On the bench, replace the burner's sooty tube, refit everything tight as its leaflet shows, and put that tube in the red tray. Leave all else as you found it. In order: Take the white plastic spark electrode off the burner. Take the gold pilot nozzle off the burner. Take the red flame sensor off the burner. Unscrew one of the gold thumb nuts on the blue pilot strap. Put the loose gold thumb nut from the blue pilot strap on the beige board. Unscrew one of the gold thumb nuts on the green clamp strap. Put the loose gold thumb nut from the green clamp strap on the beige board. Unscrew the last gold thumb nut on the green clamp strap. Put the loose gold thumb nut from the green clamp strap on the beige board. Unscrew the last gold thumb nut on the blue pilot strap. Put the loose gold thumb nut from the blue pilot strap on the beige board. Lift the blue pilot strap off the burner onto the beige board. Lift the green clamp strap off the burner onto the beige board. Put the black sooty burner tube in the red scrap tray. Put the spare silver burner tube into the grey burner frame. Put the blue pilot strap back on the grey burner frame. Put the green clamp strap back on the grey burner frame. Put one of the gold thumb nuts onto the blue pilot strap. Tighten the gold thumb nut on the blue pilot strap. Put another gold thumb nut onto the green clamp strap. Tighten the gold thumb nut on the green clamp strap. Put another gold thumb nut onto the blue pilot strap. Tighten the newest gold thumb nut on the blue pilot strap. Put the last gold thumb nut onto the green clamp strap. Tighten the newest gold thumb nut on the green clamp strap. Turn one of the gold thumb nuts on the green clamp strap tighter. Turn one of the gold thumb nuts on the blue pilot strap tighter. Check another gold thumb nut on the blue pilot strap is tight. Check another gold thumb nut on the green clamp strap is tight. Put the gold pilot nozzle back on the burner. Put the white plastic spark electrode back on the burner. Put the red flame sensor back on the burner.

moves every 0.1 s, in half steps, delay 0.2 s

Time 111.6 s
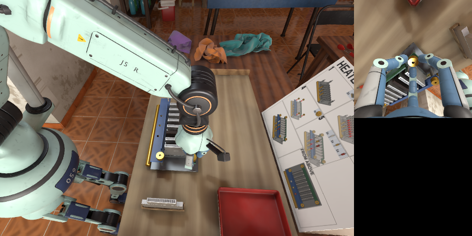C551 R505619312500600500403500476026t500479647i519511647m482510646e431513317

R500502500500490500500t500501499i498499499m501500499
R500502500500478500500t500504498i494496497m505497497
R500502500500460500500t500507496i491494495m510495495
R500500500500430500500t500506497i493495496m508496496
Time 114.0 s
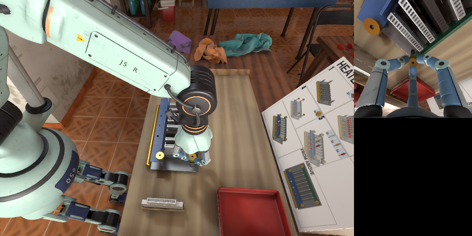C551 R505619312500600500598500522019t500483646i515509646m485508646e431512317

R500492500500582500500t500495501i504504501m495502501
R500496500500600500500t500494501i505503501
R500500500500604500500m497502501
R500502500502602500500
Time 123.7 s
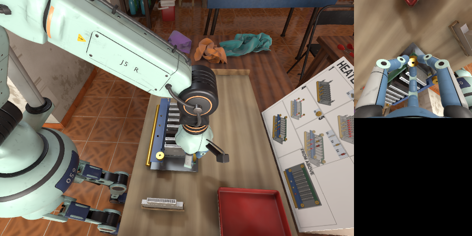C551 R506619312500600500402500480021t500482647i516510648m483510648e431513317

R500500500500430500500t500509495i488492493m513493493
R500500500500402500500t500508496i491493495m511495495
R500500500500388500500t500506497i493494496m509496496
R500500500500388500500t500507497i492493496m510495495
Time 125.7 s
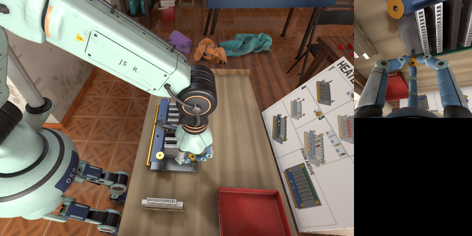C551 R505619312500600500568499573018t500483646i515509646m485509647e430512317

R500500500500386500500
R500500500498386500500
R500500500498386500500
R500500500500386500500
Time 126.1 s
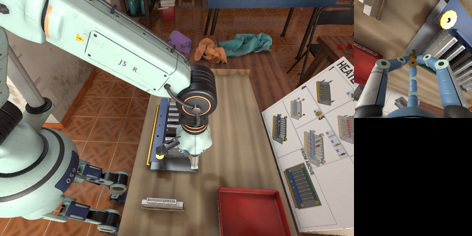C551 R505619312500600500477500597018t500483646i515509646m485509646e430512317

R500500500500388500500
R500500500498394500500
R500500500498434500500
R500500500500476500500
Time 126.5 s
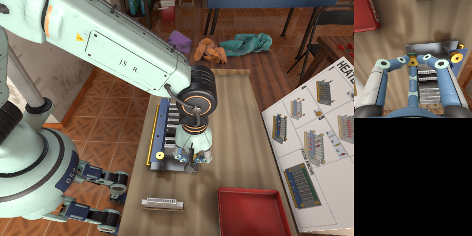C551 R505619312500600500417500555018t500483646i515509646m485509646e430512317

Rt500508497i492493496m508494496
Rt500507498i494494497m507495497
Rt500505498i495495498m505496498
R500498500t500502499i498498499m502499499
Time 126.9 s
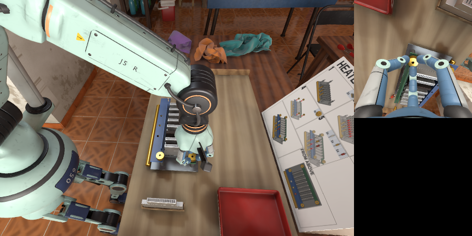C551 R505619312500600500404500529019t500483647i515509647m485509647e430512317

R500494500500508500500t500499500i501501500m500501500
R500492500500548500500t500497499i502502499m498502499
R500492500500592500500i502502499
R500496500500612500500i502501500m498501500
R500500500502616500500t500499500
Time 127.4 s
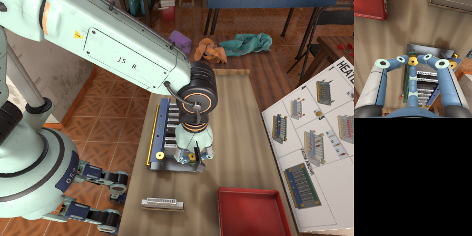C551 R505618312500600500415500552022t500481646i517510646m484510646e430512317

R500504500502616500500
R500508500500610500500m499500500
R500508500500568500500
R500506500500524500500
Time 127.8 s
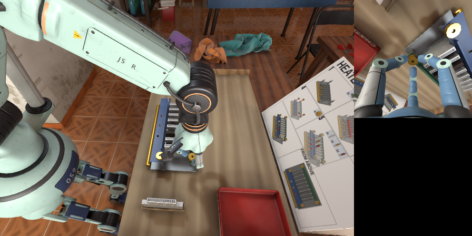C551 R505618312500600500484500599026t500479646i518510647m482511646e430512317

hold
hold
hold
R500500500500496500500t500504500i496498500m504498500
R500502500500494500500
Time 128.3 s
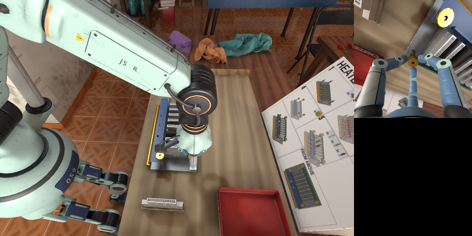C551 R505619312500600500505500600026t500479646i518510647m482511646e430512317

R500502500500494500500t500504500i496498500m504498500
R500502500500490500500t500501500i498499500m501499500
R500502500500478500500t500503498i495497497m505497497
R500502500500462500500t500507497i491494495m509495495
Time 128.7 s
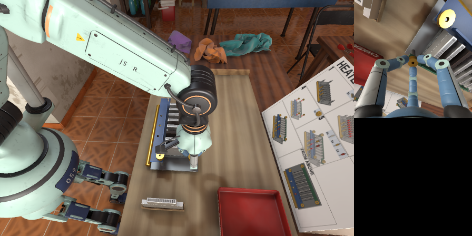C551 R505619312500600500501500600021t500482647i516509647m484510647e430512317

R500502500500436500500t500508496i489493494m511494494
R502500500500414500500t500505498i494496497m508497497
R502500501500404500500t500505498i493496497
R500500502498402500500t500506498i492495496m509496496
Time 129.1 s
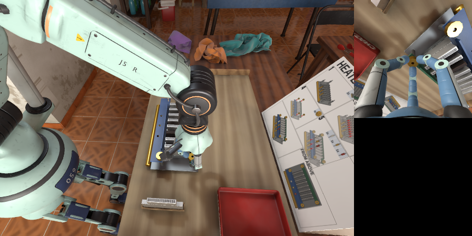C551 R505619311500600500471500596019t500482646i515508646m484509646e430512317

R500500502498402500500t500507497i490494495m510495495
R500500500500410500500t500508497m510494495
R500500500500444500500
R500500500500480500500
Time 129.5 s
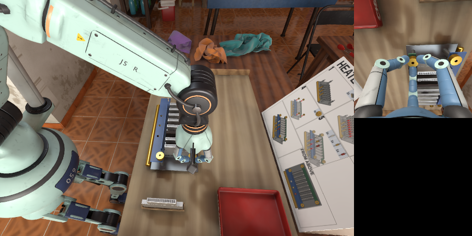C551 R505619312500600500414500551019t500482646i515508646m485509646e431512317

hold
hold
R500496502t500506497i492496496m507496496
R500492500500508500500t500502499i497499499m503499499
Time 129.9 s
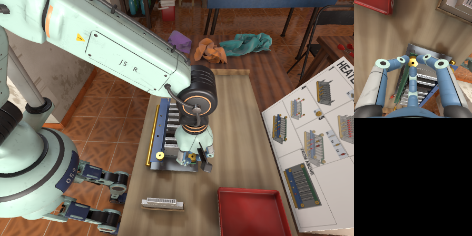C551 R505619311500600500404500528019t500483646i515508646m485509646e430512317

R500490500500546500500t500499500i501501500m499501500
R498492500500586500500t500496500i503502500m497502500
R500498500500604500500
R500500500500610500500i504502500
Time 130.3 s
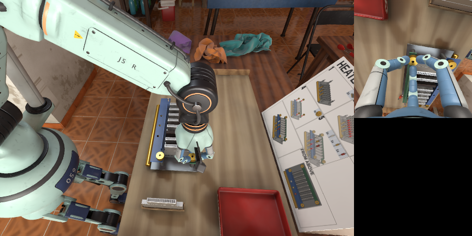C551 R505617311500600500413500550018t500483646i515508646m485509646e430512317

R500500500502608500500t500498501m498501501
R500500500502608500500
R500504500500610500500
R500508500500602500500
